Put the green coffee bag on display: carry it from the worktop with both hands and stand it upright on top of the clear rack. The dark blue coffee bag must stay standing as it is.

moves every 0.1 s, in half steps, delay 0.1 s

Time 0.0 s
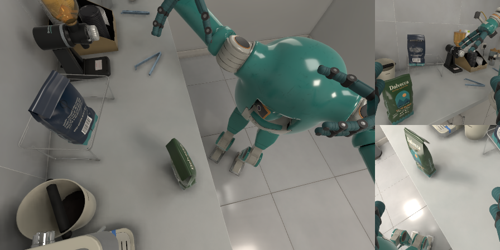C564 R500586360489573433405512529126t500425646i512574647m488574647e495604441 L574577303404507528528499596126t500575645i512426647m488426647e650626239

hold
Rt500498499i500503499m500503499
Rt500490494i500510495m500510495
Rt500481487i500520488m500520488
Rt500477483i500524484m500524484
Rt500481485i500520486m500520486
Rt500490491
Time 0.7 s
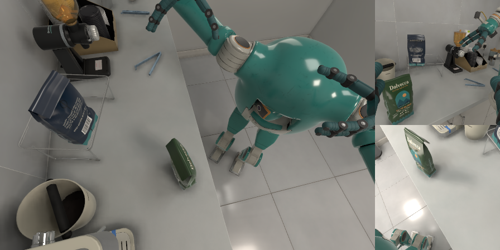C564 R500586360489573433405512528126t500405632i512594635m488594635e495604441 L574576303404507528528499596126t500575645i512426647m488426647e650626239

Rt500496496
hold
Rt500501500i500499500m500499500 Lt500499500i500501500m500501500
R506510487499506502500t500505504i500494503m500494503 L494500494498504499500t500491500i500509500m500509500
R515524464497514505500i500494504m500494504 L484502483496510495500t500488500i500512500m500512500
R525538443498522508500t500503503i500499501m500499501 L471506471492516490500t500489500i500511500m500511500
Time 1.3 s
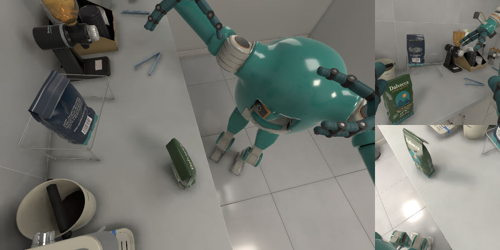C564 R501587358486573433406511532126t500401628i512597632m488597632e495604441 L573576302405508530530500595121t500570646i512432647m488432647e650627239

R533546431497526510500t500507505i500496503m500496503 L460510457490520489500t500492500i500511500m500511500
R527536437497524510500t500500501i500498501m500498501 L461510456492518490500t500493500i500504500m500504500
R517512452498518508500t500502502i500495503m500495503e452466429 L470510465495512492500t500494500i500504500m500504500
R513496463497512505500t500505503i500495503m500495503e439476407 L478508475496510495500t500499500i500500499m500500499
R510492468498510503500t500499499i500502498m500502498e429486375 L481508477496508495500t500499501i500507500m500507500
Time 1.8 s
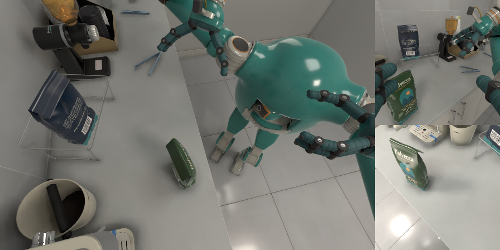C564 R507595342467569436413504550126t500405632i512593635m488593635e488596430 L564579293412519543545503589097t500557646i512443647m488443647e643632240

R506492466498510503500e433490349 L480506476496508495500t500501500i500503500m500503500
R508492463496512502500i500504497m500504497e458484362 L478508475496508495500t500498500i500503501m500503501
R517496452497514505500e484466383 L473512467494510494500t500488500i500508501m500508501
R527498439498518508500e505444403 L468512460494512494500t500500499i500501500m500501500
R531504430498520508500e523434416 L463518454492514493500t500496500i500504500m500504500
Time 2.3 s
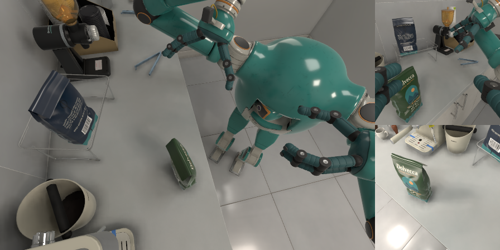C564 R511593331457566439419503559126t500404631i512594633m488594633e475591395 L558582286418525551553505584085t500551646i512450647m488450647e638633240

R538518422498520508500e534432413 L457522451494514491500t500504499i500495499m500495499
R544532417495522509500e544434400 L451526447492516490500
R544548417495522509500e553446394 L447530444492516490500
R542564423495522509500e560456398 L445534443492516490500
R535578435495524509500e565462408 L442538446492516490500
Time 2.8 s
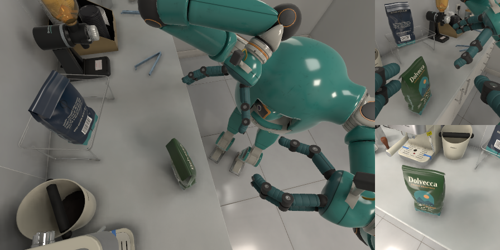C564 R521602309440560448434498575126t500404630i512594633m488594633e485573368 L545590271429536561566505575091t500555645i512446647m488446647e627632242

R528586447496524507500e569470413 L438542448489518491500
R517588461496524507500e565482420 L435550453489518491500
R508584472496522507500e562488432 L435554461492516490500
R500572477498520508500e553500439 L439556473492514490500
R497556477496518507500e547504449 L447550484491512492500
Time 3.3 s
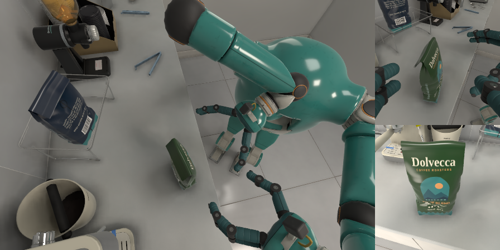C564 R526625298424553462453496588126t500404630i512594633m488594633e503566344 L528603259444546569579504561092t500555645i512446646m488446646e612624247

R496544472497516505500e540502461 L454546495492510493500
R497530470498512503500e531506468 L463540503494508494500
R498516480499508502500 L479522504
L493508500
hold
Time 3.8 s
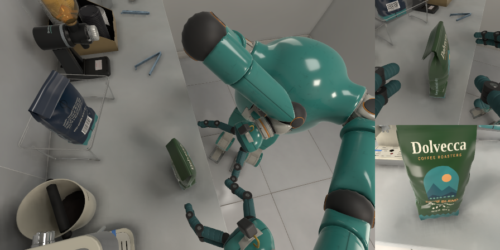C564 R525634291418549471464496593126t500404630i512594633m488594633e513567334 L519613259452552571584502555092t500555645i512446646m488446646e602618254

hold
R483512497500498500500t500503503i500498501m500498501 L492508516t500497500i500501500m500501500
R465524493t500502502i500497502m500497502 L484520535t500494500i500505500m500505500
R452530490500496500500t500503502i500496502m500496502 L476530544500496500500t500494500
R450532486500494500500t500506505i500495504m500495504 L474532547i500506500m500506500
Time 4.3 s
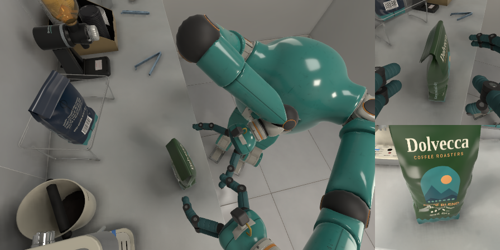C564 R520637291418549470463496593126t500405632i512593634m488593634e509569334 L517616264452552570583503555086t500551645i512448646m488448646e602622253

R453532485t500505504i500495504m500495504 L475530545500496500500t500499500i500506500m500506500
R455526485t500508506i500496504m500496504 L474528538t500496500i500505500m500505500
R463522484i500494504m500494504 L476526532t500492500i500505500m500505500
R468520487t500505503i500493504m500493504 L479522527t500491500i500505500m500505500
R476516490t500504503i500493504m500493504 L484516523i500505500m500505500
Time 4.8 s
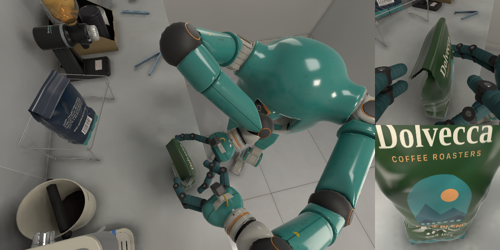C564 R508645287419549468461496592126t500414639i512585640m488585640e500575336 L510624275450553569582503557071t500544645i512456646m488456646e600631255

R479512492t500504503 L490512517i500505500m500505500
R489506495 L494508510t500497500
Rt500503501i500498501m500498501 Lt500499500
Rt500501500i500501500m500501500 L500500500
Rt500504501i500497501m500497501 Lt500496500i500504500m500504500
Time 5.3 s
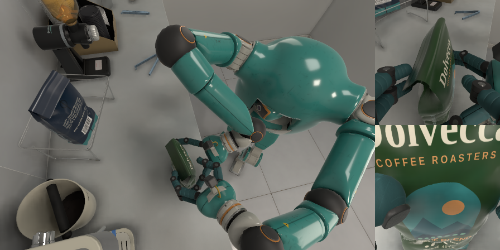C564 R504647285419549468461496592126t500419642i512580643m488580643e497577337 L508627278450553569582503557061t500539645i512461646m488461646e599633256

Rt500501501 Lt500488500i500512500m500512500
Rt500509503i500489503m500489503 Lt500488500i500512500m500512500
Rt500509503i500491503m500491503 Lt500488500i500512500m500512500
Rt500509502i500490502m500490502 Lt500488500i500512500m500512500
Rt500505501i500486501m500486501 Lt500488500i500512500m500512500
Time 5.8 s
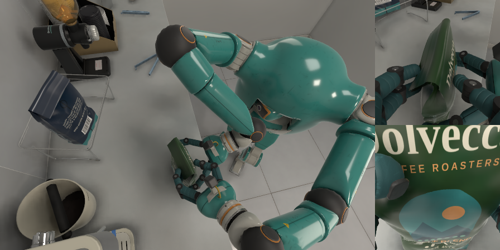C564 R504647285419549468461496592126t500428645i512571646m488571646e498577337 L508627278450553569582503557037t500527646i512472647m488474647e599633256

Rt500504500i500487500m500487500 Lt500498499m500507500
Rt500510500i500487500m500488500 Lt500490497i500507498m500507498
Rt500510500i500494500m500495500 Lt500482494i500512496m500512496
Rt500511501i500498501m500494501 Lt500476491i500515494m500515494
Rt500497501m500494501 Lm500514495
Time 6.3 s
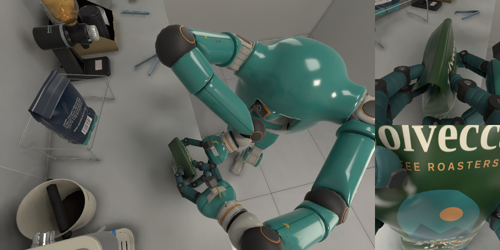C564 R504647285419549468461496592106t500436645i512560646m488558646e497577337 L508627278450553569582503557023t500520646i512479647m488480647e599633256

Lt500483493
Rm500494500
Ri500498500
Rt500505500m500499500 Lm500512496
Rt500515502i500492501m500494501 Li500511497m500512496
Rt500521502i500486502m500487501
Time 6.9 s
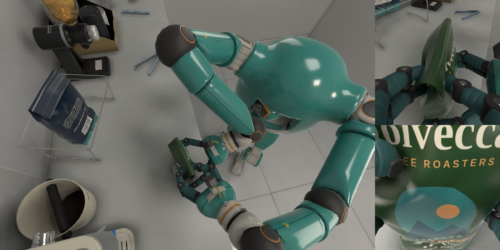C564 R504647285419549468461496592110t500431645i512560646m488556646e497577337 L508627278450553569582503557015t500514644i512482645m488483646e599633256

Rt500524502i500483502m500483501 Li500511497m500512496
Rt500520501i500484501m500484500 Lt500486494
Rt500517500i500486500m500485500
Rt500516500i500486500m500485500
Rt500516499i500486500m500484500 Lt500487495
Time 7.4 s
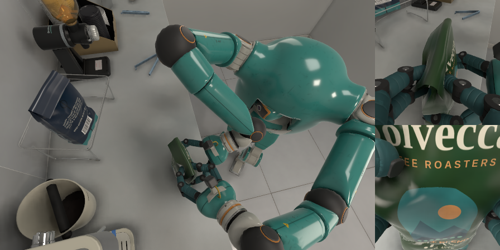C564 R504647285419549468461496592088t500446647i512552647m488550647e497577337 L508627278450553569582503557014t500514644i512483646m488484646e599633256

Ri500486500 Lt500488495m500510497
Rt500512499i500488500m500487499 Li500509497
Rm500487499
Rt500508500i500491500m500490500 Lt500488495m500509497
Rt500506500i500493500m500492500 Lt500489495
Rt500504500i500495500m500493500 Lt500489496i500508498
Rt500504500i500495500m500494500 Lm500507498
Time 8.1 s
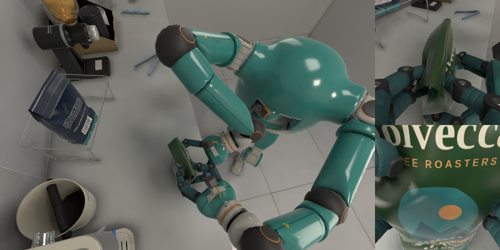C564 R504647285419549468461496592084t500447646i512550647m488548647e497577337 L508627278450553569582503557013t500514644i512483646m488486645e599633256

Rt500504500i500495500m500494500
Ri500495500m500494500 Lt500489496
Rt500505501i500496500m500494500 Lt500490496
Rt500505501m500494500 Li500508497m500506498
Rt500505501m500494500 Lt500491497i500507498
hold
Lm500505499
hold
Ri500494500m500493500 Lt500491497
Rt500507500
Lt500492497i500506499
Lm500505499
Rt500506501 Lt500492497i500506498
Lt500493497m500504499
Li500506498
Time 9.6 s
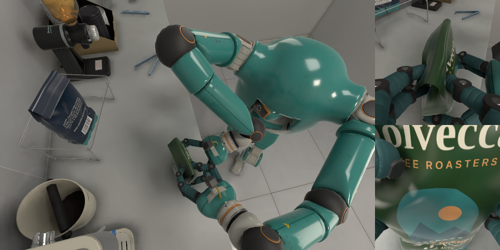C564 R504647285419549468461496592091t500443645i512552646m488550646e497577337 L508626278450553569582503557016t500516646i512482647m488485646e599633256

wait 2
Lt500492497i500506498m500505498
hold
R501496498 L499496502
R500478500e503482514 L499478502t500491497
R498456503500498500500 L498458503i500507498
R495436509500496500500 L495438509500498500500
R489422514500494500500 L488426516500494500500
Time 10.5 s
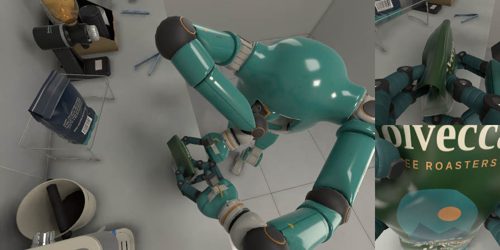C564 R503641286419549467460496592091t500443645i512552646m488550646e498574340 L507620278450553569582503557016t500516646i512482646m488485646e598630256

R477412523500492500500m500494500 L480414525500490500500
R467410531502488501500e468476602 L473412533502486501500
R460412539505484503500e454498610 L464416539503484502500
R456420546507482504500i500495500e442530607 L462422543507482504500t500492497
R447426549510480506500t500506500e439550608 L458430550509480508500i500506498
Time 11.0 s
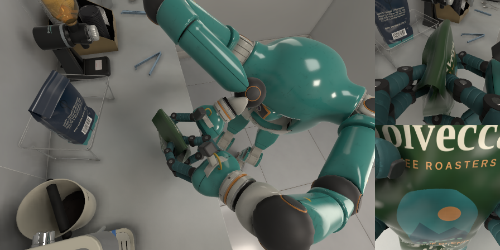C564 R495617293423549459450494586091t500443645i512552646m488550646e489569364 L500597286442551563575502567016t500516646i512482646m488485646e593614261

R441434555513478510500e448560609 L456440553513478510500
R439442561513476513500e460566612 L455450559513476513500
R436450567515476514500t500506501e473570614 L454458564514474516500
R434458570516476517500i500496501e487572618 L451468569514474516500
R433466572515474518500 L450476570514474516500i500507498e477516523
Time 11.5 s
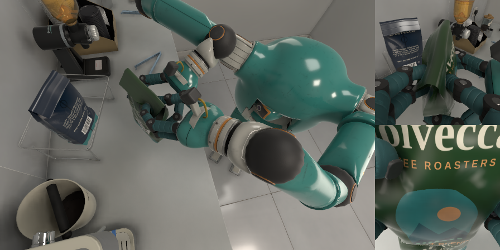C564 R478601310429547448434479572091t500442645i512552646m488550646e477586396 L487582302424537553558500582016t500516646i512482646m488485646e588610266

R432474573515474518500t500506501 L450484575513474517500
R429480574515474518500t500507501i500495500 L448492578514474520500
R428490573512474519500t500508501i500494500m500493500 L444502576512476519500
R425496569510476518500t500509501i500493500e550564596 L442506577512478519500
R423502565510478518500 L436512574510478518500
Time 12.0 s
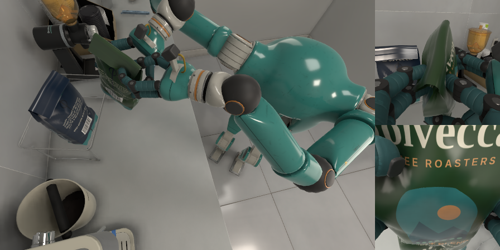C564 R459595330435543437424460551091t500442645i512552646m488549646e483607427 L472580322409518537537498593016t500516646i512482646m488485646e581613274

R421508557508478517500i500494500 L434520566508480517500
R424516545507482516500t500507500i500495500 L432524550506482513500
R427522531505486515500m500494500e520532521 L433528537505484510500
R436522517503488511500t500506500 L441530525504486509500
R442522507502490508500t500505501 L445528513503490507500t500491497e482494552
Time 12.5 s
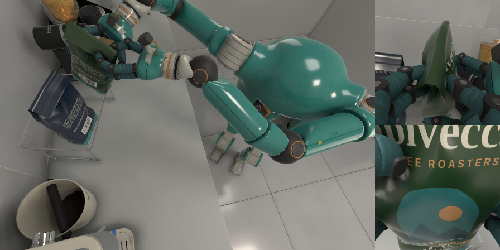C564 R438599343441539429423448536090t500443645i512551646m488549646e494618442 L454586337402504522522495598016t500516646i512482646m488485646e571617292

R452520499501492505500i500496500m500495500 L453524504501492503500e489476540
R465516493501494503500 L464518497499494502500e492476533
R485508493502496501500 L482508496e496488518
R498502496 L496502500e499496506
Lt500492497
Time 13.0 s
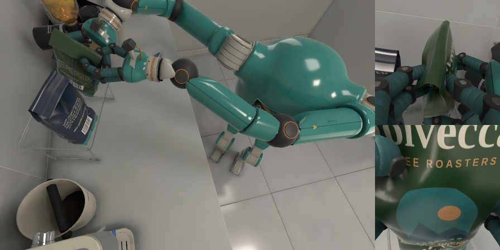C564 R427603343444538426422446531092t500442645i512552646m488549646e493620442 L444591338401501517517495598016t500516646i512482646m488485646e568614303

R504498498
hold
hold
hold
R497508498 L494510499
R490520497 L488522497
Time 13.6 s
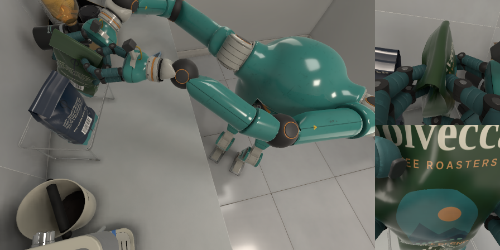C564 R428603343444538426422446531092t500442645i512552646m488549646e493619441 L445591338401501517516495599016t500516646i512482646m488485646e568614302

R490526497 L488526497
R497524498 L493524500
R500522500 L497522501
R502518501 L499520502
R502516501 L500516500
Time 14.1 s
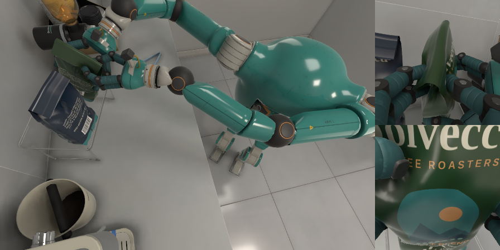C564 R426610342444538426422446531092t500442645i512552646m488550646e494620443 L442597337401501517516495599016t500516646i512482646m488485646e568617304

R503512499 L500512500i500506498
R503506499 L500508500t500499499i500500499m500498500
Lt500512500i500490500m500487501
R500502500 Lt500520500i500483501m500480501
Lt500520499i500483500m500481500
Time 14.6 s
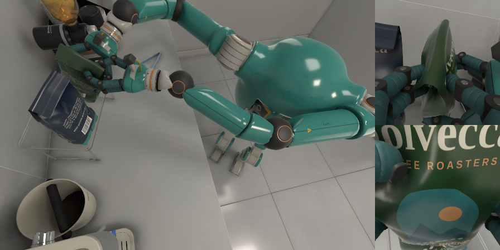C564 R426612342444538426422446531092t500442645i512552646m488550646e495621443 L443600337401501517517495599022t500519646i512479646m488482646e568620303

Lm500488500
Lt500505500i500495500
Li500499500
Lt500504500i500496500m500495500
R493500503499500495500e494504494 L513500498t500506500i500494500m500494500
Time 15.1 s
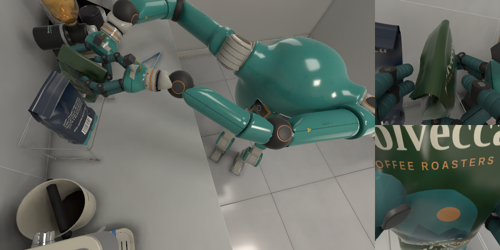C564 R426613342444538426422445531092t500442645i512552646m488550646e495621443 L442600337401501517517495599059t500538645i512463647m488463647e568619303

R488500504497500486500e491506492 L526498495t500505500i500495500
R484500504495500481500 L536500491
R478500505492502479500 L541500490m500498500
R474504508492502474500 L548500490
R473506509492502471500 L554498488
